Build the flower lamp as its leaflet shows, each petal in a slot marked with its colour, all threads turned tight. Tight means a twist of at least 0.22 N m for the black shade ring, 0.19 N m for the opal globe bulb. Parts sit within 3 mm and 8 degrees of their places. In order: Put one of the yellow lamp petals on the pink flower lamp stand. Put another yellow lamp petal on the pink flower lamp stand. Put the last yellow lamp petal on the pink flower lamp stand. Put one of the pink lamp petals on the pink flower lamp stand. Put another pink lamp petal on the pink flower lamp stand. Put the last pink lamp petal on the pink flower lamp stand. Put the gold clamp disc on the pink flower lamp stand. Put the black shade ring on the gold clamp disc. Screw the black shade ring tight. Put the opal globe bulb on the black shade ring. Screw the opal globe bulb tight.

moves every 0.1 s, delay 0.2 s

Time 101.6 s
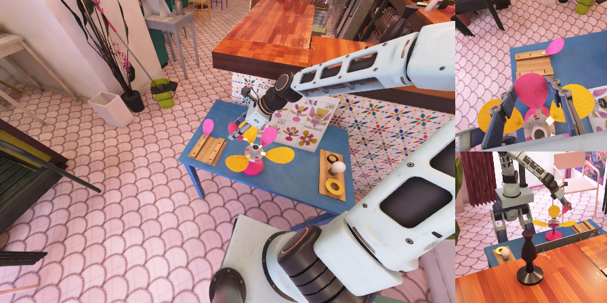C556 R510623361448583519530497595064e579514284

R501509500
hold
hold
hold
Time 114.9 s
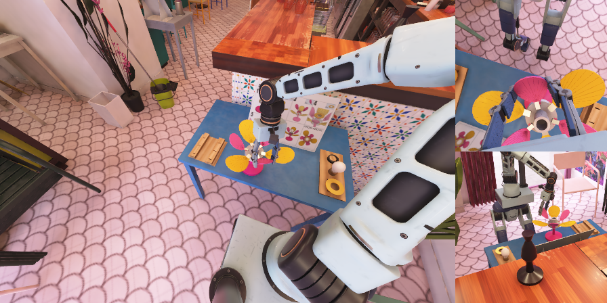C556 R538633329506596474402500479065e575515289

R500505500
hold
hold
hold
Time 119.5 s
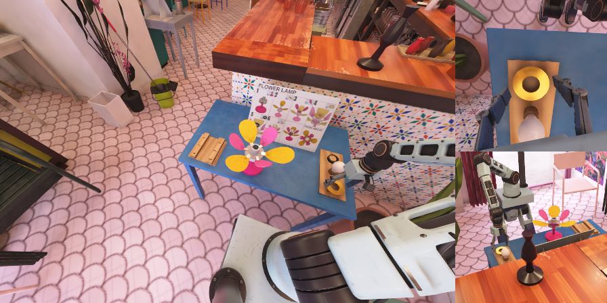C556 R631671318500600500400500505096e612533266

hold
R500499500500500500479
hold
hold
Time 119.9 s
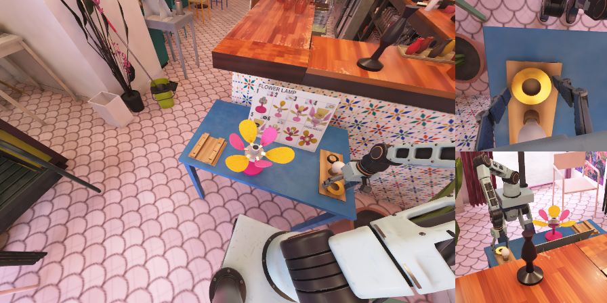C556 R631674318500600500400500505096e613535267

hold
hold
hold
R500493500
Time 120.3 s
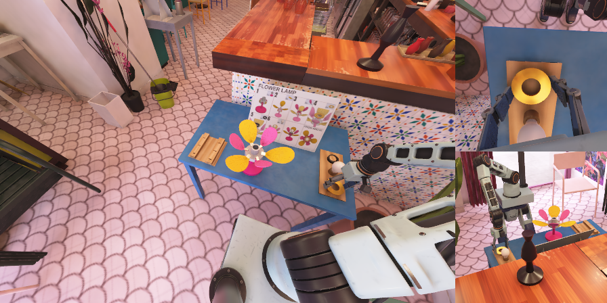C556 R631674318500600500400500505083e613535266

R498484501
R493470501
R485458502500499500500
R472454505502496499500
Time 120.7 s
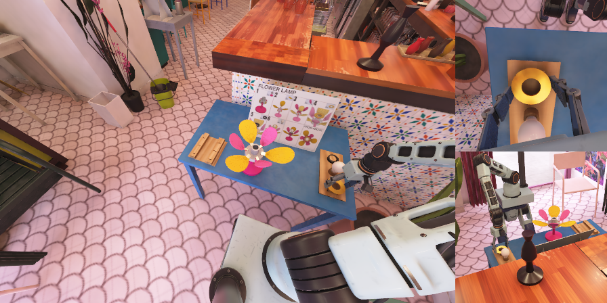C556 R631671318500600501400500505083e611533265

R461456508503492498500
R454458509505487497500e462466484
R452459510506482496500
R450459510507478495500
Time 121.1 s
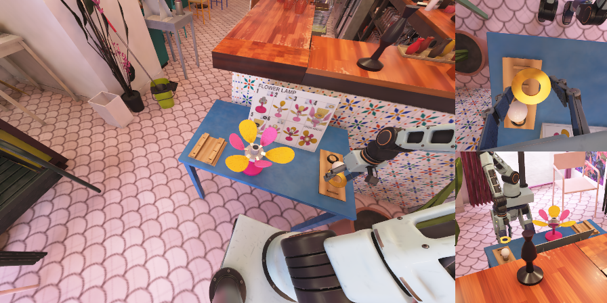C556 R618650320503600505400503497083e594514259

R449460511507475494500
R449465512505472494500
R447469515503470493500e457484486
R445474518501469494500e468490492
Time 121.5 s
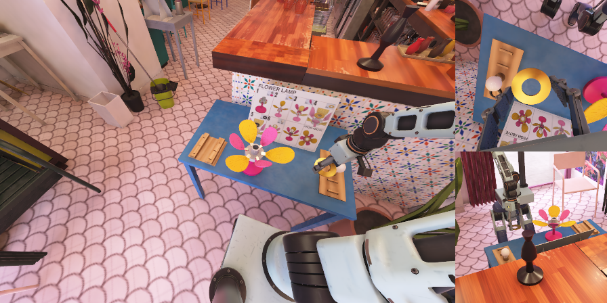C556 R599634324509598515405513470083e577504253

R444479519498469495500e481495499
R447485520495472498500e504501508
R451491521493477500500e522507519
R454496522492480501500e529511530
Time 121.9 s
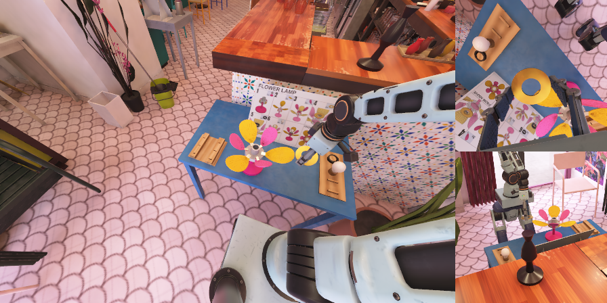C556 R576623331511597520430522433083e561499250

R455500522491483502500
R456503521491485503500
R455506522492487504500
R452509524494490504500
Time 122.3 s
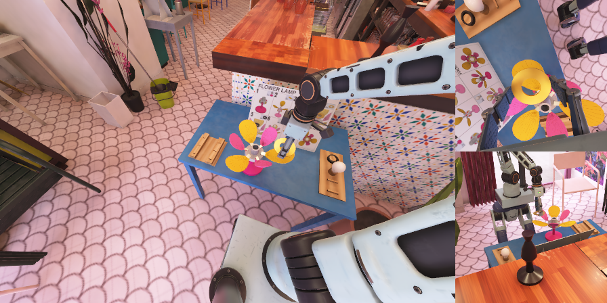C556 R554621342505600509456510411083e573505267

R458517521496493503500
R471526514e501520538
R485526507
R495520503
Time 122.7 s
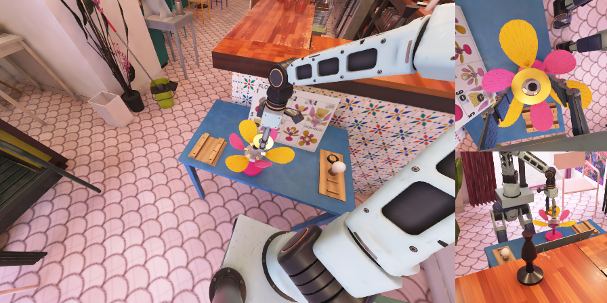C556 R538625350500600500467500406083e576512283

R499512500
hold
hold
hold
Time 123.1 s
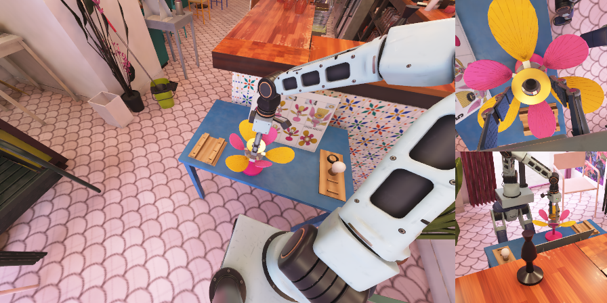C556 R533634352499600500468500405083e576517291

hold
R501501500499500499500
R501504501
R500506501
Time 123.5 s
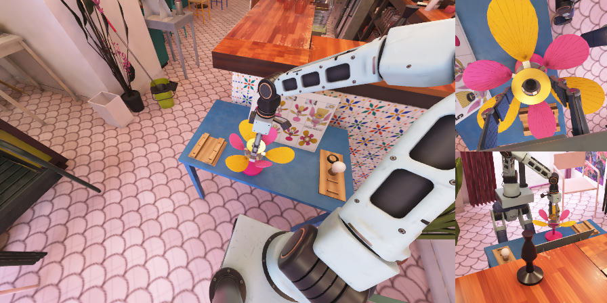C556 R534634352499600501468500405083e576516291

R499506500
R500505500
R500505500
R500506500
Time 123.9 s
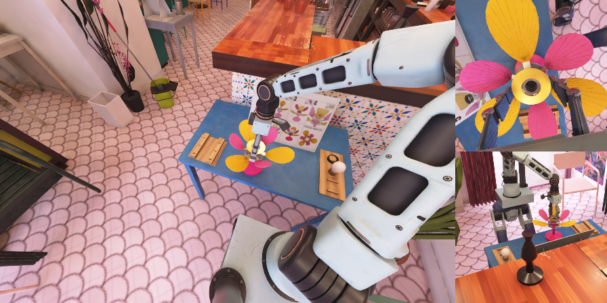C556 R534637352500600500468500405083e576518293

R500506500
R500505500
R500505500
R500506500
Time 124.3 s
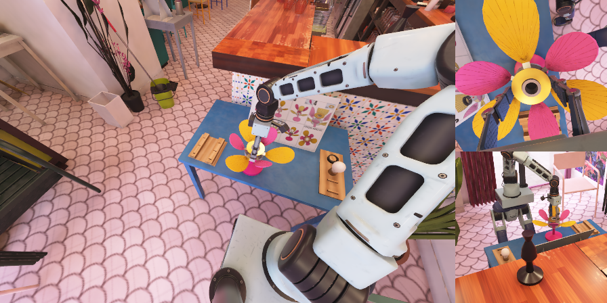C556 R534640352500600500468500405083e576519294

R500506500
R500506500
R500505500
R500505500
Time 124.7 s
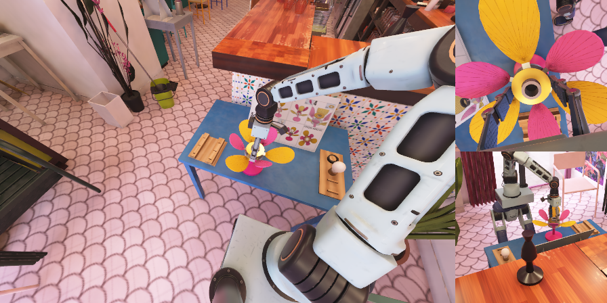C556 R534642352500600500468500405083e576520296

R500505500
R500506500
R500504500
hold
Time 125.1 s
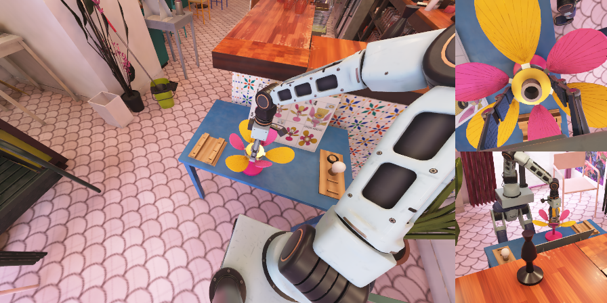C556 R534644352500600500468500405083e576521297

hold
R500500500500500500510
R500500500500500500508
hold
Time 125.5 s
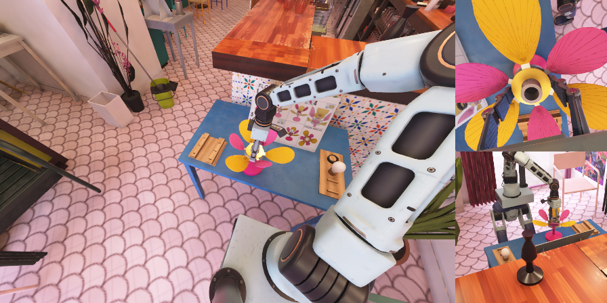C556 R534645352500600500468500405083e576521297

hold
hold
hold
R500493500
R501484500
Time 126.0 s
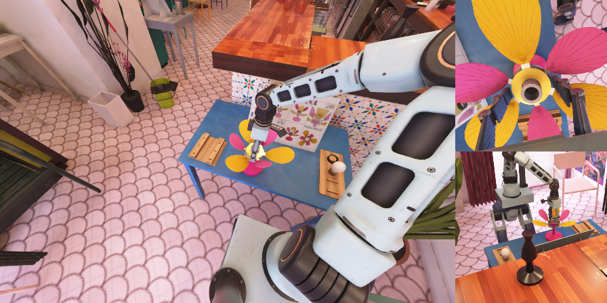C556 R534645352500600500468500405091e576521297

R506470501e503490484
R513460503e505487476
R528458506503501499500e505484469
R543463509506501497500
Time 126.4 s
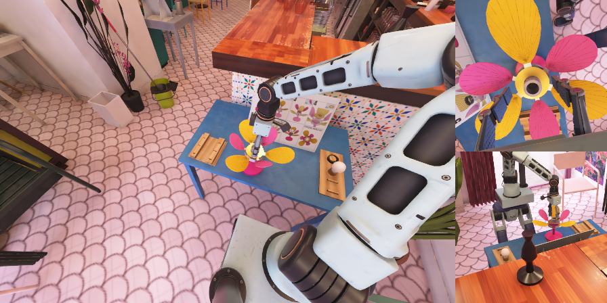C556 R536633353500600500468500405091e577516290

R554473512511502496500
R561482515515504495497
R563490514517506494500
R563496512517507494500
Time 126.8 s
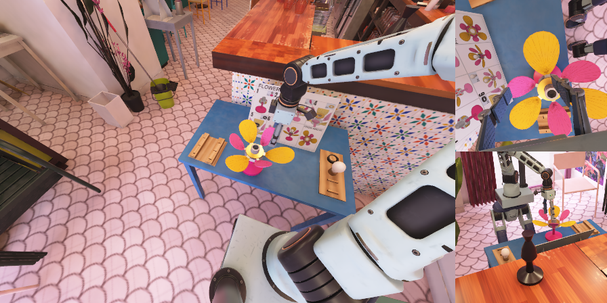C556 R555621357505599512466513407091e578511278

R563503510515508496500e501495480
R561511507511510499495e512503491
R561519505506512502500e523512500
R560524503502513504497e531519506
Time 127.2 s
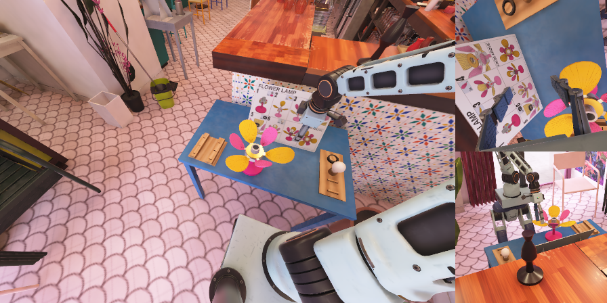C556 R581621361513593533458535417086e577506266

R557529502499513505500e536524510
R556532501498514506496e537529512
R554535500496516507500e537533513
R553536499493518508496
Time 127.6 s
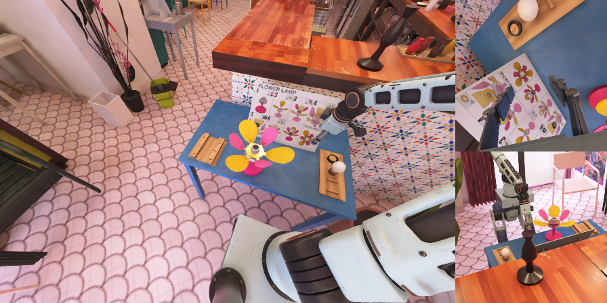C556 R606632362513594532440533427078e591514267

R550538498491518508500
R548539497489518508496
R544537497487518508500
R537532498487516507500
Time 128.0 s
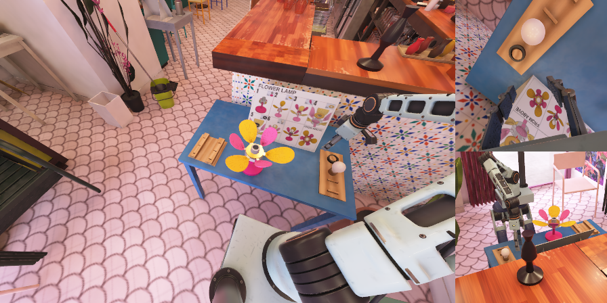C556 R629648361507598519420517442070e606530274

R526524498490512504500
R515515498494508502500
R507505499
R502502500499501499500
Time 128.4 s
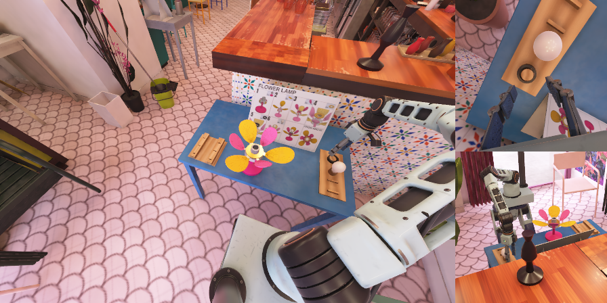C556 R643660360500600501409500459068e613550286

hold
hold
R502506499
R504514497
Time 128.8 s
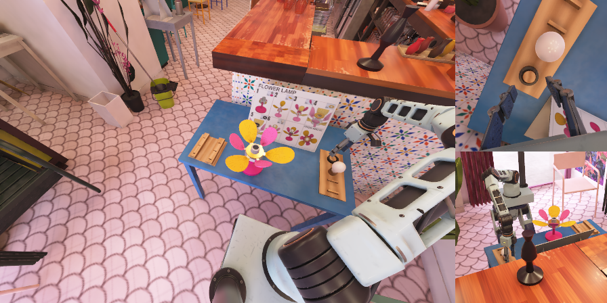C556 R645661360500600499408500461068e614552288

R504523496501500500500
R504527496e507515498
R502525498e506516500
R501519499
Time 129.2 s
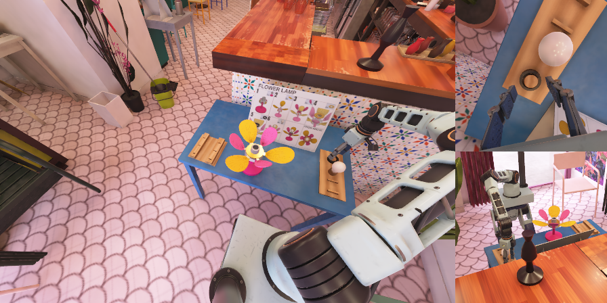C556 R646670359500600500408500461068e616557288

R500509500
hold
R500500500
R500500500500500500477
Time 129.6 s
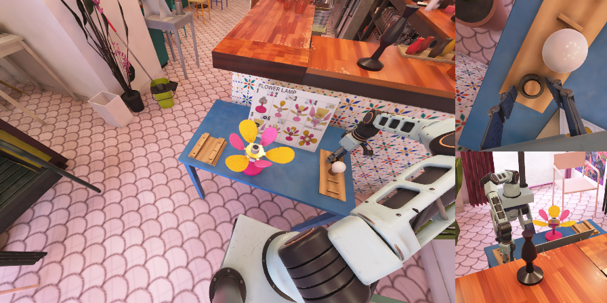C556 R646674358500600500408500461068e617560288

hold
hold
hold
hold
hold
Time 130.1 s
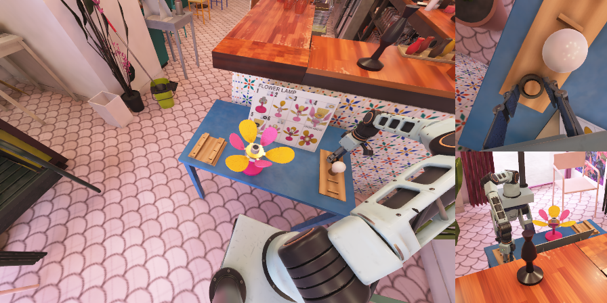C556 R646674358500600500408500461053e617560288

hold
hold
R499494500
R499485500
R499471500
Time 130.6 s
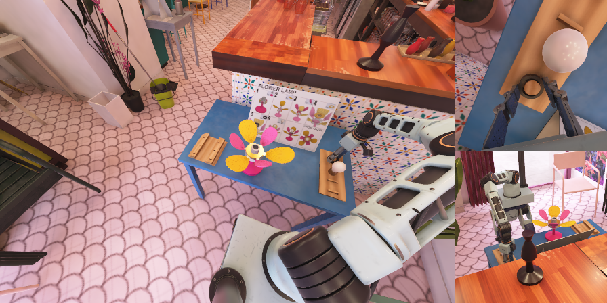C556 R646674358500600500408500461053e616559288

R495460500
R481454499501496499500
R464456498503490498500
R454460497505480496500e484455476
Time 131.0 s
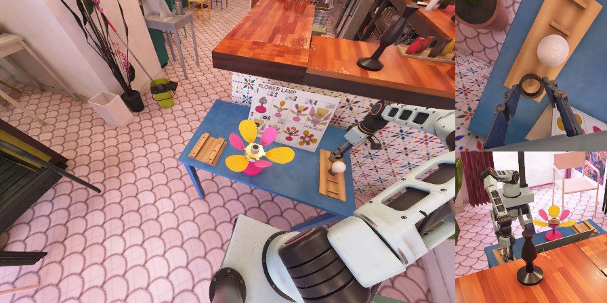C556 R644661358501600501408501460053e615553286

R449463498507471495500
R451468497508464493500
R456472498507461491500
R458475498506459490500
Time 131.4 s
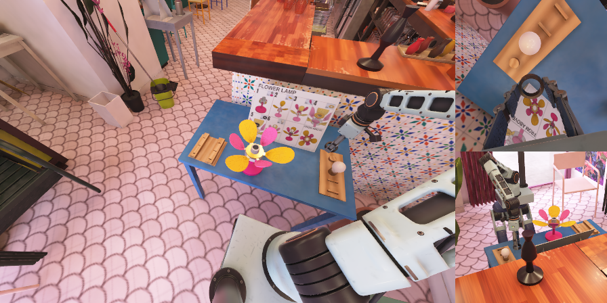C556 R625644357506599511427512433053e607533277

R460477499504458488500e485479478
R462480498503458487500
R463482498501458487500
R464484498499459487500
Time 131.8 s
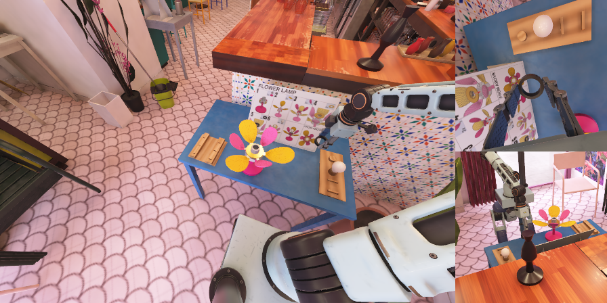C556 R607633357512596525483527405053e599520266

R462485499497458486500
R461487498495458486500
R461489498493458487500e501500500
R459490497491458490500e509507505
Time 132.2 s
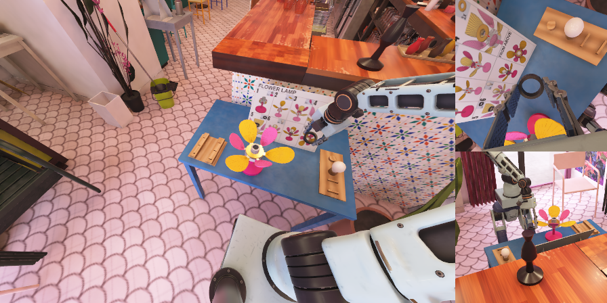C556 R590626356514594531547521414053e593514261

R458492497489459492500e512511512
R455494497487460494500e513515521
R453496497486461496500e512518529
R448498496485461499500e508521537
